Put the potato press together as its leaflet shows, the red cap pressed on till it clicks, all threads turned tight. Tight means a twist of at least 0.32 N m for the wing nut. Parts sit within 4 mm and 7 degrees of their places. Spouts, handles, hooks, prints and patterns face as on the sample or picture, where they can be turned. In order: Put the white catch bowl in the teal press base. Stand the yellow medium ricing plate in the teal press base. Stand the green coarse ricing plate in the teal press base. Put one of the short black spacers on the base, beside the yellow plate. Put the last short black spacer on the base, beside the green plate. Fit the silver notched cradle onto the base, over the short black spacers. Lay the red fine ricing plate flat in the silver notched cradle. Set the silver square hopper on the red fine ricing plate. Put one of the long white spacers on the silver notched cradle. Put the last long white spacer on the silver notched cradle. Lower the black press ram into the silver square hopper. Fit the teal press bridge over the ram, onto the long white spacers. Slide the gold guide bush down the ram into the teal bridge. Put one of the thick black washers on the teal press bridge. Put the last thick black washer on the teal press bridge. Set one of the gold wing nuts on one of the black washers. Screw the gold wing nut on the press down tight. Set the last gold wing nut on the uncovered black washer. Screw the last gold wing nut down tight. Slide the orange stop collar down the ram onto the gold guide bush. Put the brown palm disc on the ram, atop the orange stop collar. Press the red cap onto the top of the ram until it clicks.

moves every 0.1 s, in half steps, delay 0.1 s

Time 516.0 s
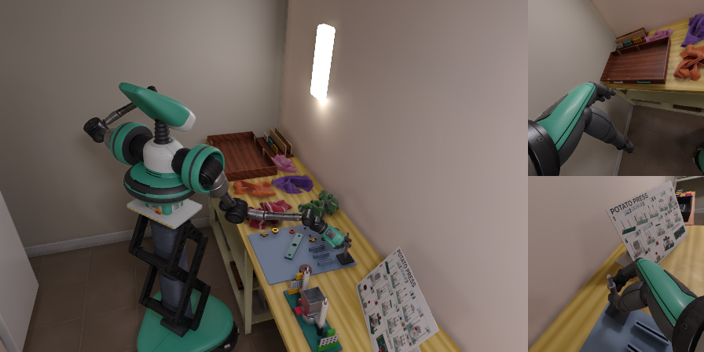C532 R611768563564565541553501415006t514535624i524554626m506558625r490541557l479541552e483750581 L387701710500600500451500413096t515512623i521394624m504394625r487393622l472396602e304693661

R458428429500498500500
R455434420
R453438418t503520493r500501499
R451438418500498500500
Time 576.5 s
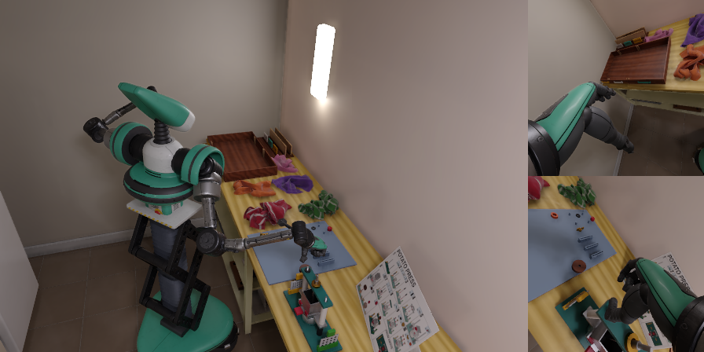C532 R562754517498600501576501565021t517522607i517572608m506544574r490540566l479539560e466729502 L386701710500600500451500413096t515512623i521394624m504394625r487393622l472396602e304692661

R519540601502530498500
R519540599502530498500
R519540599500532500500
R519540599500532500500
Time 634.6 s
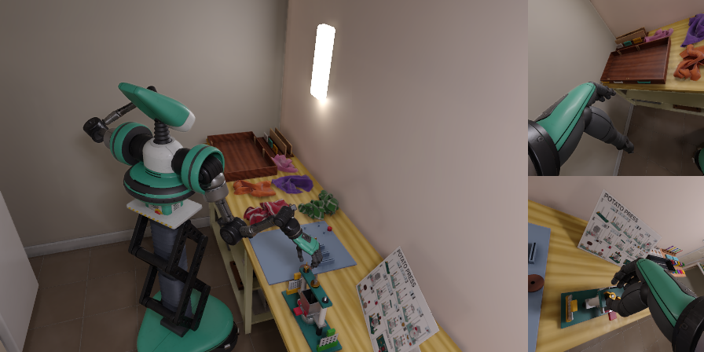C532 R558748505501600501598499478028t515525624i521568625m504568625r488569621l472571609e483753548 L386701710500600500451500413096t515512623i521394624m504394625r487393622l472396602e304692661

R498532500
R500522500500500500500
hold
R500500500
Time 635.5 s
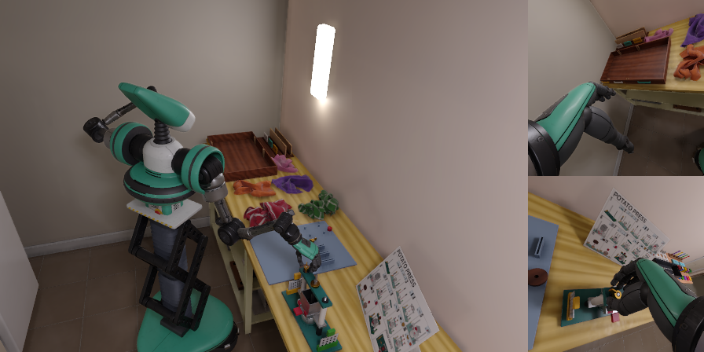C532 R558753505501600501599499483021t515528624i521565626m504565625r488567622l472567609e481754548 L386701710500600500451500413096t515512623i521394624m504394625r487393622l472396602e304692661

Rt500504500i500494500m500495500r500494500l501495500
Rt500505500i500494500m500495500r500495500l500495500
Rt500505500i500494500m500500499r500494500l500496500
Rt500505500i500494500r500494500l500496500
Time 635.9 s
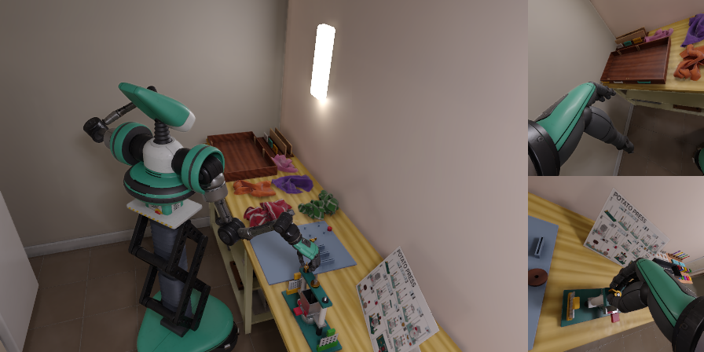C532 R559753505501600501599499483009t515535625i521557626m504561626r488559622l472560609e481753548 L387701710500600500451500413096t515512623i521394624m504394625r487393622l472396602e304692661

Rt500505500i500494500r500494500l500495500
Rt500505500i500498499r500494500l500495500
Rt500503499i500495498r500498499
Rt501509497i500492497m500498500r500497498
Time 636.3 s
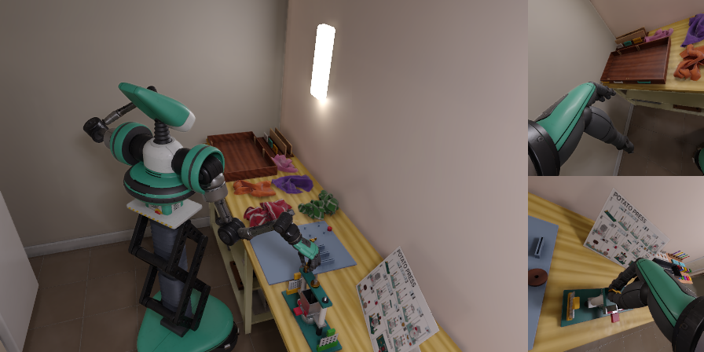C532 R559752505501600501599499483006t515537625i521553626m504562625r487554623l472554609e481753548 L387701710500600500451500413096t515512623i521394624m504394625r487393622l472396602e304692661

Rt502515494i499491496m501496499r501496498
Rt502517493i499492496r501497499
Ri499492496m500498499
Ri500492496
Ri500492496
hold
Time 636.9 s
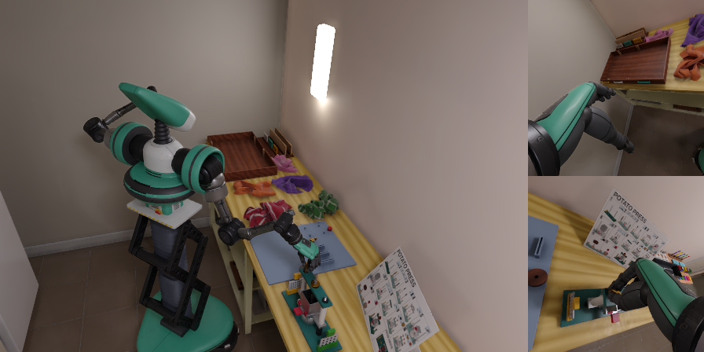C532 R559753505501600501599499483004t515538624i522552626m504560625r488554622l472554609e481753548 L387701710500600500451500413096t515512623i521394624m504394625r487393622l472396602e304692661

hold
R498500500500516500500
R498500500500532500500
R500500500500540500500
R500500500500542500500
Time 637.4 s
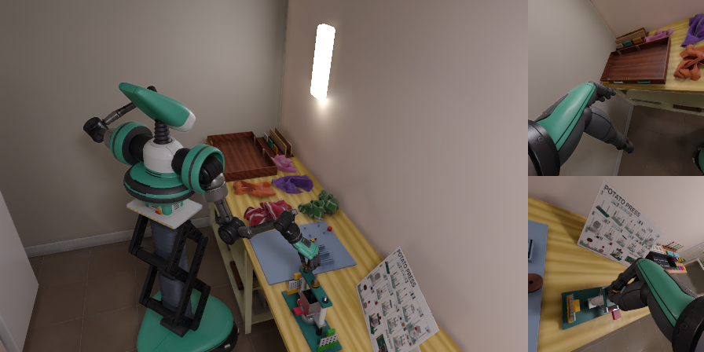C532 R559753505501600501594499466004t515537624i522551626m504561625r488555622l472554609e481754552 L387701710500600500451500413096t515512623i521394624m504394625r487393622l472396602e304692661

R500500500500542500500
R500500500500540500500
R500500500500540500500
R500500500500542500500
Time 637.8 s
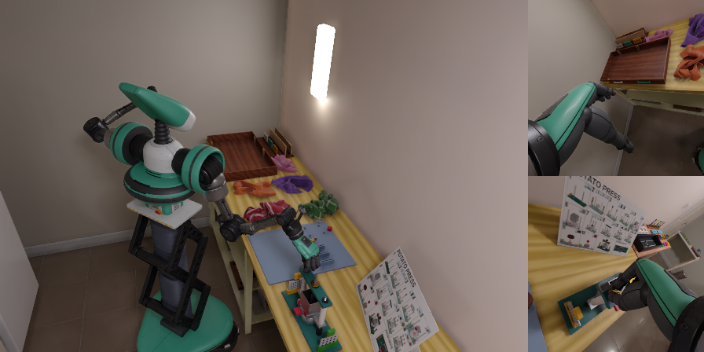C532 R560753505502600501580499440004t515537624i522551626m504561625r488556623l472554609e483754556 L387701709500600500451500413096t515512623i521394624m504394625r487393622l472396602e304692661

R500500500500542500500
R500500500500542500500
R500500500500542500500
R500500500500542500500
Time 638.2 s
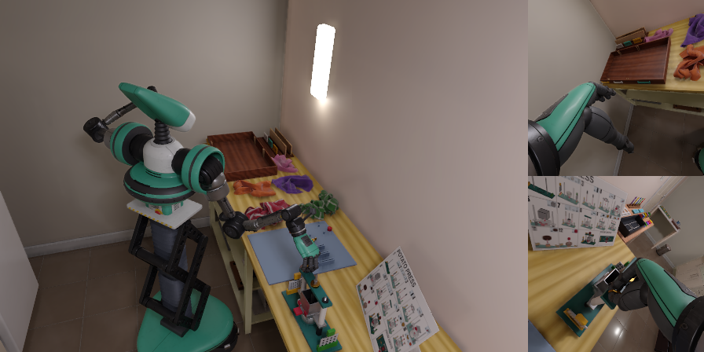C532 R561753504502600500561499421004t515538624i522551626m504561625r488556623l472554609e485753559 L387701709500600500451500413096t515512623i521394624m504394625r487393622l472396602e304692661

R500502500500542500500t503516495i499493497r500494497e515494510
R500500500500540500500
R500500500500540500500
R500502500500542500500
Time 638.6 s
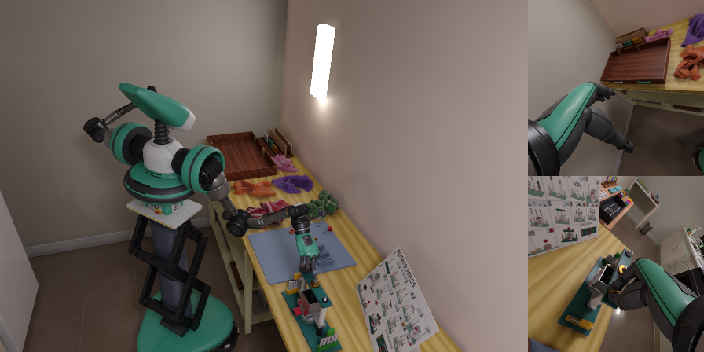C532 R561753503502600500532499405004t515537625i521551626m504561625r487555622l472554609e489751562 L387701709500600500451500413096t515512623i521394624m504394625r487393622l472396602e304692661

R498502500500542500500
R500500502500542500500
R500502502500542500500
R498502500500542500500e528480515
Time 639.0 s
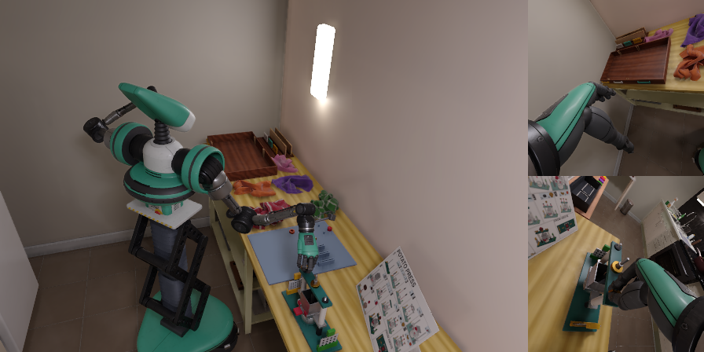C532 R561753502502600499506499400004t515538625i521551626m504561625r487556622l472554609e493749563 L387701709500600500451500413096t515512623i521394624m504394625r487393622l472396602e304692661

R498502502500540500500e537472532
R500502502500540500500e543464545
R500502502500542500500e545458545
R498502502502542500500e541460531
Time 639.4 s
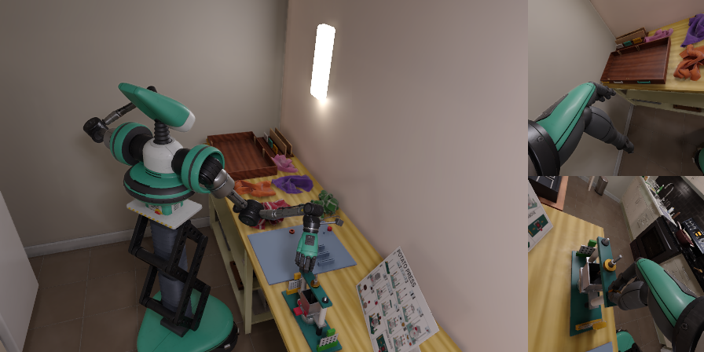C532 R561752500502600498473499404004t515538625i521551626m504561625r487556622l472554609e503741571 L386701709500600500451500413096t515512623i521394624m504394625r487393622l472396602e304692661

R498504504502540500500e537458524
R498504504500538502500e535456524
R499502506500524502500
R499502506500510500500
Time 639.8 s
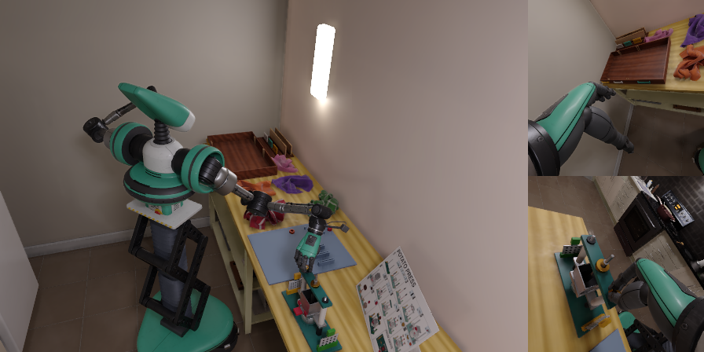C532 R561752499501600498450499413004t515538625i522552626m504561625r487556622l472554609e510733575 L387701709500600500451500413096t515512623i521394624m504394625r487393622l472396602e304692661

hold
hold
R500498502500500500500
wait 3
R500498502
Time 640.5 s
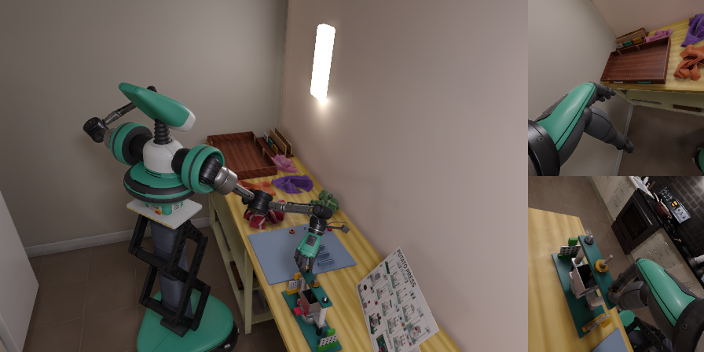C532 R561752499501600498450499414004t515537625i522551626m504561625r487555622l472554609e510733575 L386701709500600500451500413096t515512623i521394624m504394625r487393622l472396602e304692661

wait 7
Rt503513495i499496498r501496498
Rt501505499i500498500m500499500r500499499
Rt500499500i500501500m500501500r500501500
Rt500499500r500501500l500502500
R500500500t500499500i500502501m500502500r500502500l500503500
Rt500498500i500504501m500503500r500503500l500503500
Rt500495500i500507501m500505500r500506500l500506500
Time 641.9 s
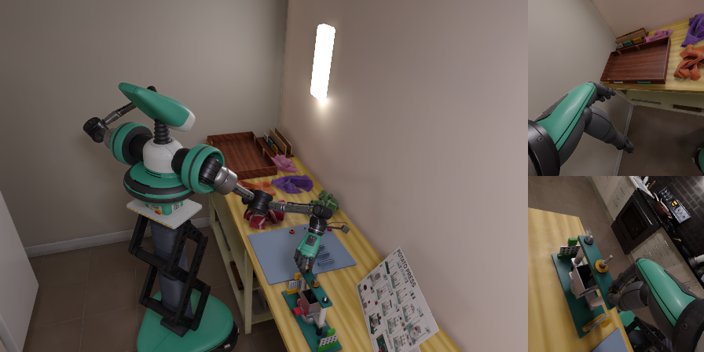C532 R560752499501600498450499414008t515535625i521553626m504563625r487557622l472556609e510733574 L386701709500600500451500413096t515512623i521394624m504394625r487393622l472396602e304692661

Rt500491499i500518499m500510500r500510500l500512500
Rt500492499i500520498m500509500r500509500l500511500
Ri500514499m500505501l500508500
Rt500498500i500502499m500499500r501502500l500504500
